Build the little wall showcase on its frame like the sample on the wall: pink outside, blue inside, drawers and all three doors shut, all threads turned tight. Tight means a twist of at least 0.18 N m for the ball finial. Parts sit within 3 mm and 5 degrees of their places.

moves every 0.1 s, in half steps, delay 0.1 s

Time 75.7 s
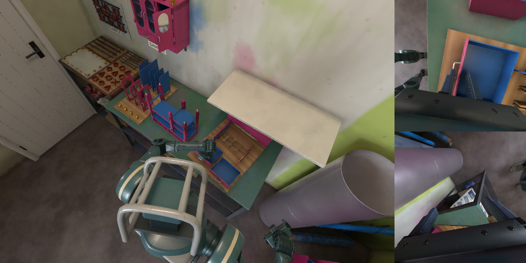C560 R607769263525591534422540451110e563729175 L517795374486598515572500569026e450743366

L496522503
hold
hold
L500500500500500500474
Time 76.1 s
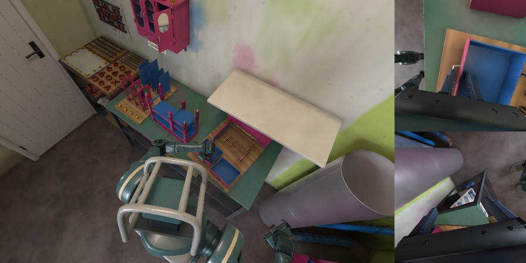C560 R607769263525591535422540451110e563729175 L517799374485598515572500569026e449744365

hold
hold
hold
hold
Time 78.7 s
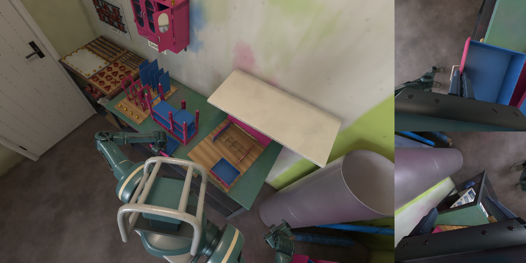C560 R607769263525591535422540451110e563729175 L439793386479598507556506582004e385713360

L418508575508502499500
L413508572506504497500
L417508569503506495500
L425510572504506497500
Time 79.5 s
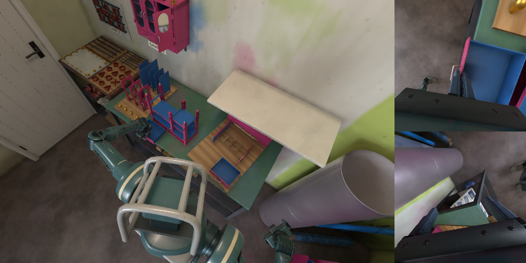C560 R607769263525591534422540451110e563729175 L413799416483598512560500580004e381708358

hold
hold
hold
hold
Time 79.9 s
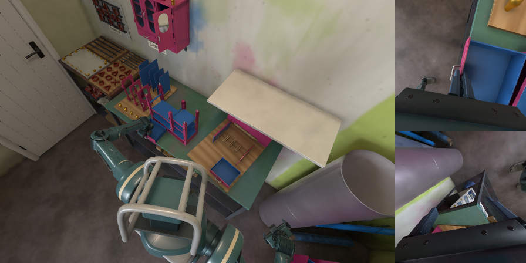C560 R607769263525591534422540451110e563729175 L414799417483598513561500580004e382709358

L504498501
L509496505
L511496506
L511498506
L511498504
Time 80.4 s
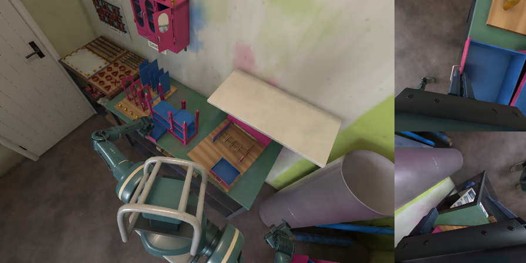C560 R607769263525591534422540451110e563729175 L416799418483598513561500580004e383710359

L511498504
L509498507
L510498510502502498500
L506498513502506498500
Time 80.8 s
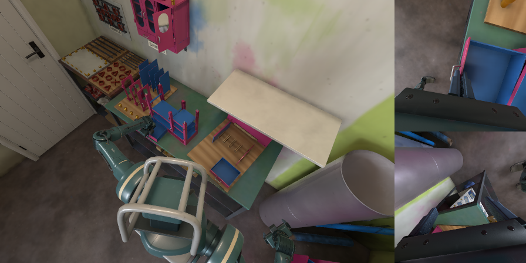C560 R607769263525591534422540451110e563729175 L418799419483598513560500580004e384712360

L504498513
L504498510
L503498504502502500500
hold
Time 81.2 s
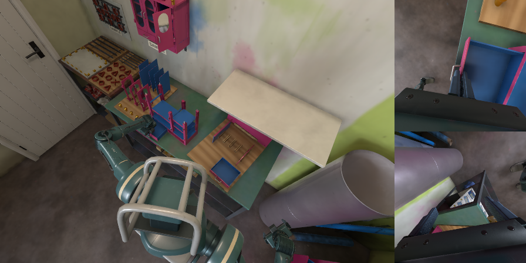C560 R607769263525591534422540451110e563729175 L418799421484598513562500578004e385713360

hold
hold
L506498513500506500500
L511498527500508500500
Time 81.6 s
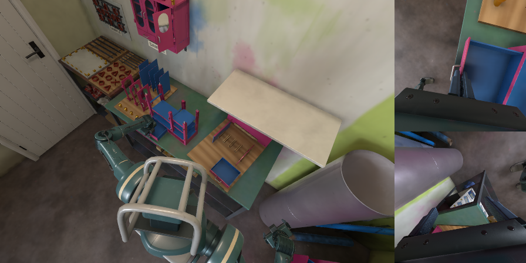C560 R607769263525591534422540451110e563729175 L418799421484598514563500578004e385713360

L521498537500508500500
L527500538
L526500534502502500500
L521498525
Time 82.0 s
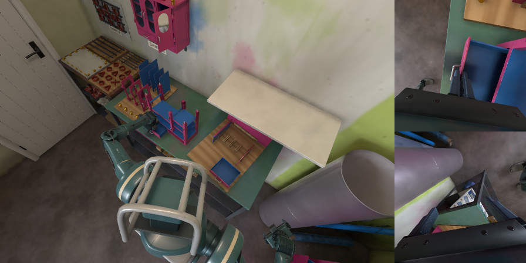C560 R607769263525591534422540451110e563729175 L424799430484598514566500575004e392719364

L510498512
hold
L502498500
hold
L500500500500500500512
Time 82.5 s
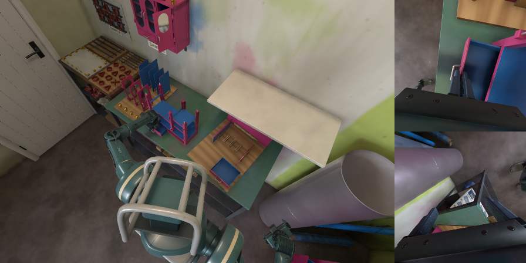C560 R607769263525591534422540451110e563729175 L425799431484598514567500575004e393720365

L500500500
hold
hold
L500496500
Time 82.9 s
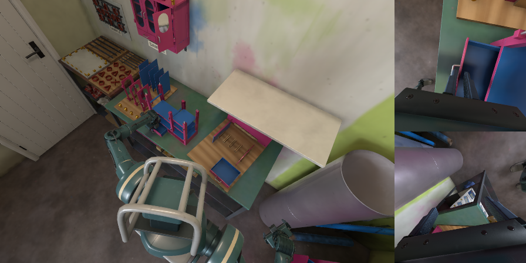C560 R607769263525591535422540451110e563729175 L425799432484598514567500575016e394720365

L498478500
L500460498502500498484
L498466490510500490500
L499480480521500482500
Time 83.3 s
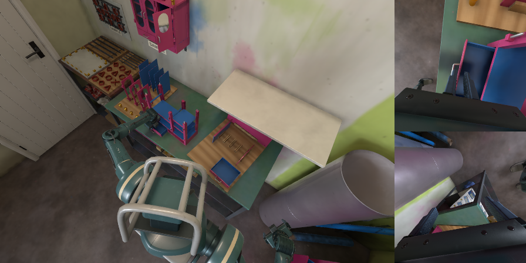C560 R607769263525591534422540451110e563729175 L425793431485598516566498575012e392717365

L497492472526500477500
L499496472526500477500
L502504475526500475500
L504512479528500475500
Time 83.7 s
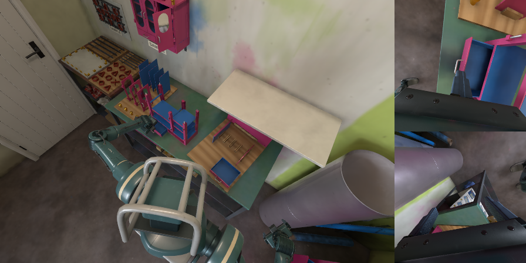C560 R607769263525591535422540451110e563729175 L425792426501594534564473572000e381707357

L507524484528500475500
L512532488526502477500
L520532497523502480500
L528526507517500483500
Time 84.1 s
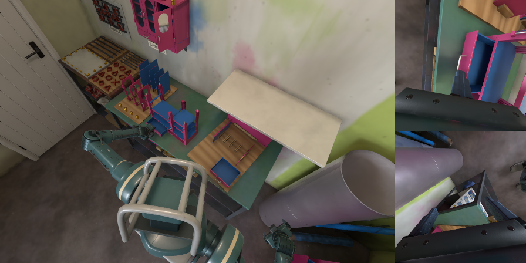C560 R607769263525591535422540451110e563729175 L427798422518583553557447563000e377702354

L535514528510500488500
L540506544
L544500553
L543500549
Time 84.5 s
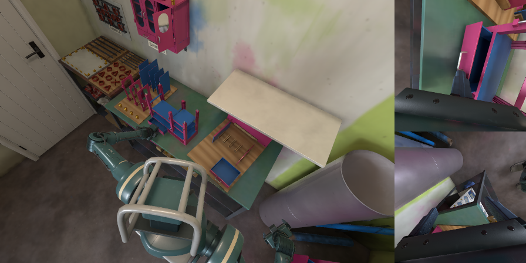C560 R607769263525591535422540451110e563729175 L436800430523579557554441560000e381710357

L533500537
L520500523
L508498511
hold
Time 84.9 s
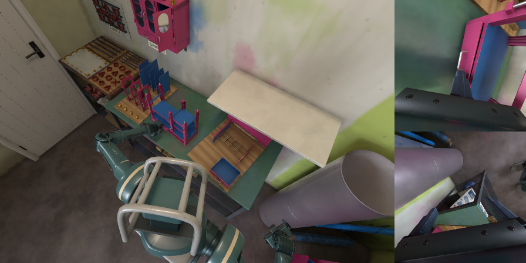C560 R607769263525591535422540451110e563729175 L440800435523579557554441560000e384715359

L500500502
hold
E499501
E488514
E472532
E463543
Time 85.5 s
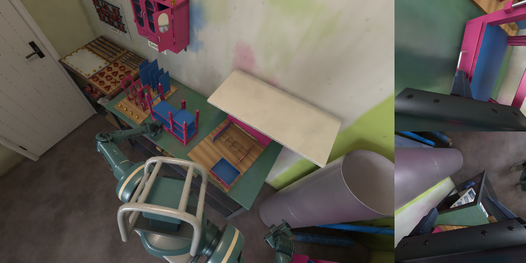C560 R607769263525591535422540451110e563729175 L441800436523579557554441560000e384715359

E469536
hold
hold
hold
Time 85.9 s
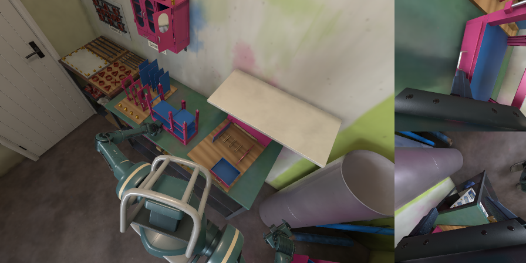C560 R607769263525591535422540451110e563729175 L441800436523579557554441560000e384715359

hold
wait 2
L488490483
L483484461498500501526
L510488442493498504500
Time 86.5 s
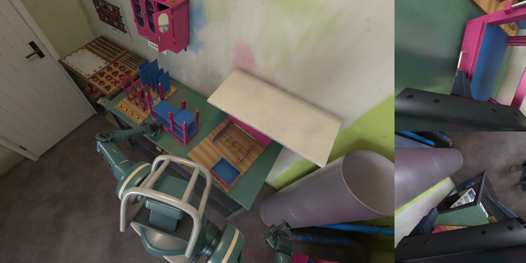C560 R607769263525591534422540451110e563729175 L439798433523579557554441560000e382711357

L549498427487498506500
L573506421485498507500
L579508421484498508500
L579506421484498508500e529534518
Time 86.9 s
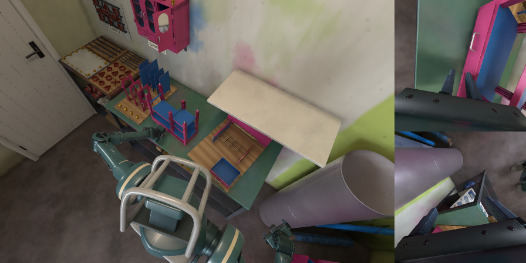C560 R607769263525591534422540451110e563729175 L450798418518585550556449566026e384715358

L579504421484500508500e536538520
L580502423484502508500e540542520
L580500423483502506500e547544520
L580498425482502504500
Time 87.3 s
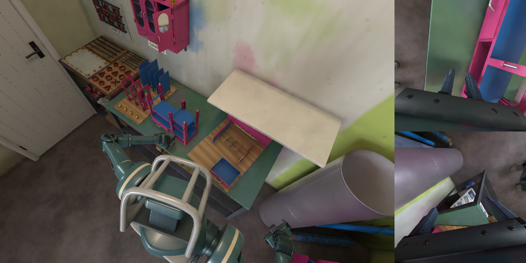C560 R607769263525591534422540451110e563729175 L465799403514590541558459571026e390721362

L582494424480504504500
L585490425480506504500
L585488425480506504500
L583486428480506504500
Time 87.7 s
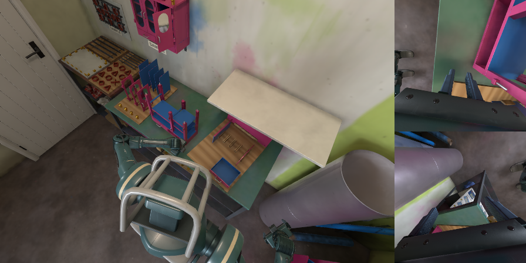C560 R607769263525591534422540451110e563729175 L482797386511595528561471574026e402731366

L584482430480508503500
L584482430482508502500
L586482429482506504500
L584484430484506503500
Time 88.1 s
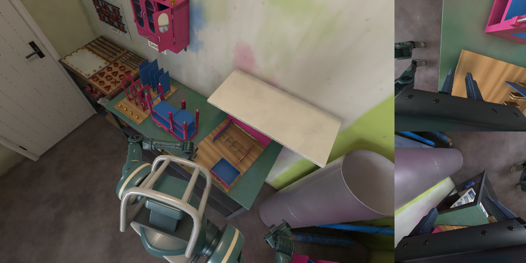C560 R607769263525591534422540451110e563729175 L501794371510599513566483573026e420738368

L584484430486506503500
L584484430489506504500
L585482432491504505500
L585484432494504506500
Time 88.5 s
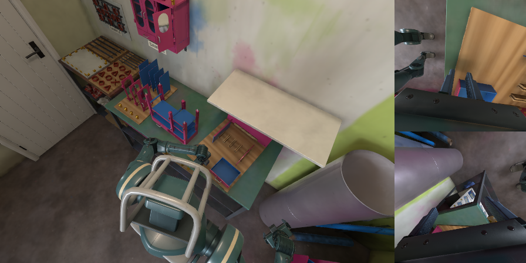C560 R607769263525591534422540451110e563729175 L521790354507600502570494572026e447744366

L583484434498504507500
L582488435500502506500
L575494441500502506500
L549514463
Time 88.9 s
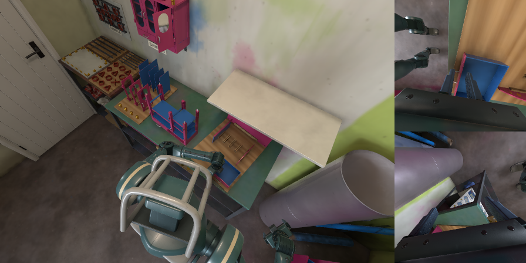C560 R607769263525591534422540451110e563729175 L539787339501600500571499570026e469743359

L520530485
L503526497
hold
hold
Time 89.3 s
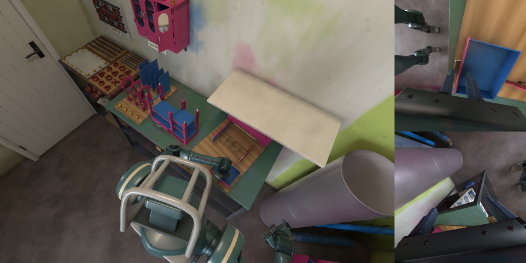C560 R607769263525591534422540451110e563729175 L543791336500600500572500570026e471744356

hold
hold
L503518501
L503538501
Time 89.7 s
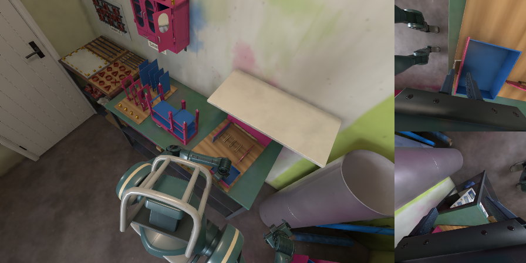C560 R607769263525591535422540451110e563729175 L543791336501600500572500570026e471744356

L500542500
L500536500502498499500
L500522500
L500508500
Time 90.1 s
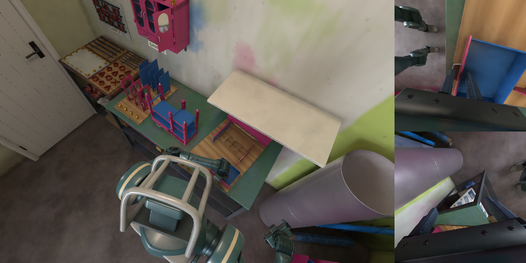C560 R607769263525591534422540451110e563729175 L544800336501600501571499570026e470747354

hold
L500500500500500500474
hold
hold
hold
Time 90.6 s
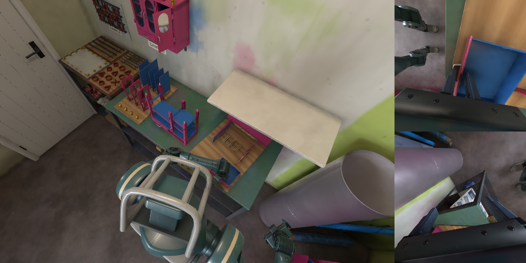C560 R607769263525591535422540451110e563729175 L544800336501600501571499570016e470747354

hold
hold
hold
hold
L500478500
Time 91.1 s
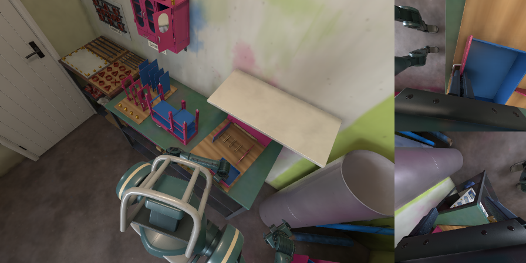C560 R607769263525591535422540451110e563729175 L544800336500600501571499570004e470747354

L492456503498500501500
L465454516494494500500
L433464527489488499500
L412476534487486498500e408502539
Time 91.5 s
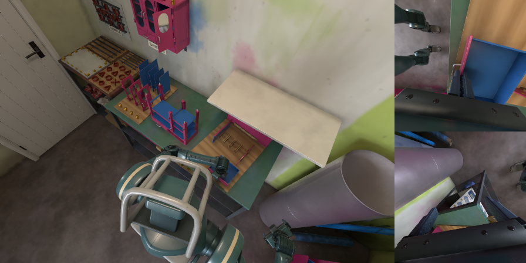C560 R607769263525591535422540451110e563729175 L539793338500600497569502572004e468746357

L406484535487486498500
L403492537489486499500
L402496535493486498500
L401498533497488499500
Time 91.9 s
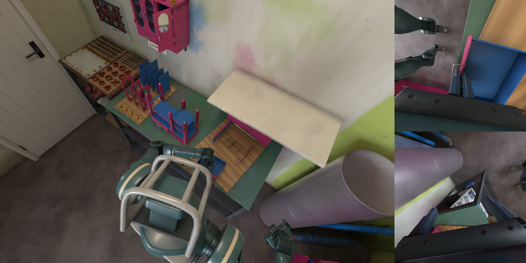C560 R607769263525591535422540451110e563729175 L518790346502599488561508579004e446746364

L399502532501490497500
L400504529506490498500
L401506531508492497500
L401508533508494497500
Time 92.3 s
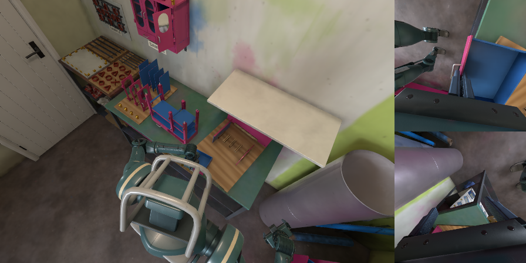C560 R607769263525591535422540451110e563729175 L497790352505599490555506583004e422743366

L403508537508494499500
L405508542508496499500
L406510548509500501500
L410512553507504502500
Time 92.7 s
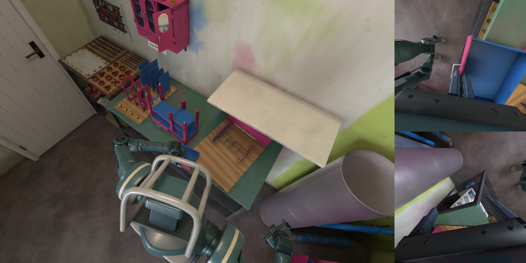C560 R607769263525591535422540451110e563729175 L476792361507600495552501585004e399733363

L414512558506504504500
L417512566506506504500
L420512569504508505500
L424512568504510505500
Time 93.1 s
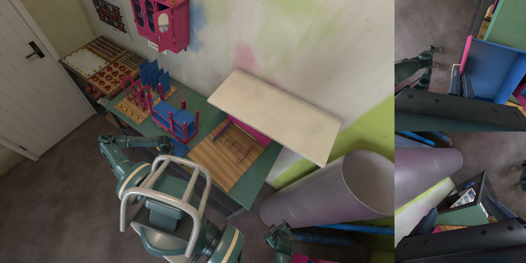C560 R607769263525591535422540451110e563729175 L455796376503600499557499582004e384716359

L433512565504510505500
L463512554504506505500
L494510540
L509506520
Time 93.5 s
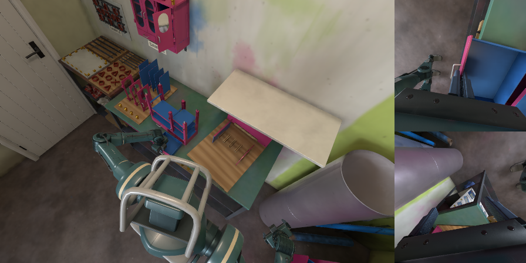C560 R607769263525591535422540451110e563729175 L446799387500600500560500580004e383713358

hold
hold
hold
hold
L505496503
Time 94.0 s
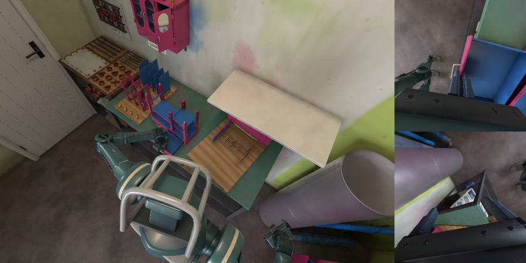C560 R607769263525591534422540451110e563729175 L447799388499600500560500580004e384715359

L510496505
L511496507
L511498507
L512498504
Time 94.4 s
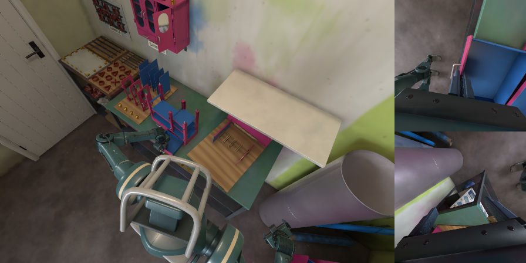C560 R607769263525591534422540451110e563729175 L449799389499600500560500580004e385717359

L512498504
L511498507501502497500
L509498509
L509498514501504497500
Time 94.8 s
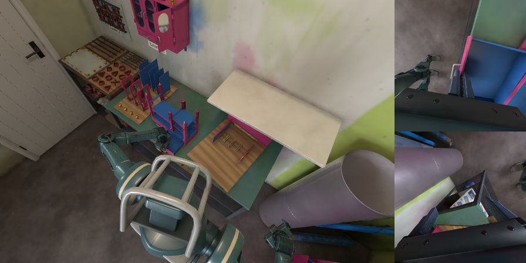C560 R607769263525591534422540451110e563729175 L450799390500600500560500580004e386718360

L507498515500506500500
L503498509
hold
hold
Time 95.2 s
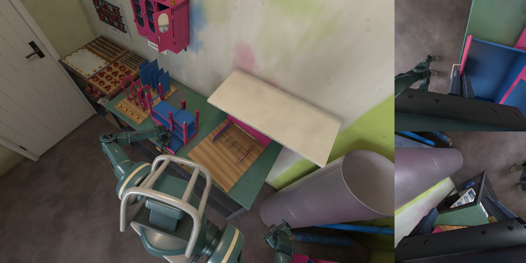C560 R607769263525591534422540451110e563729175 L452799393500600500562500578004e388720361

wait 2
L504500511501506497500
L511502526503510497500
L520500535501508497500
L528498539501506497500
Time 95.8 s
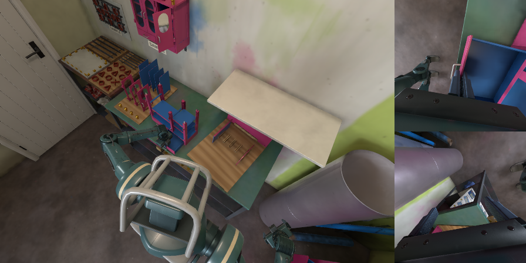C560 R607769263525591535422540451110e563729175 L452799396501600501565499576004e389721361

L526498534
L521498525
L513498513
hold
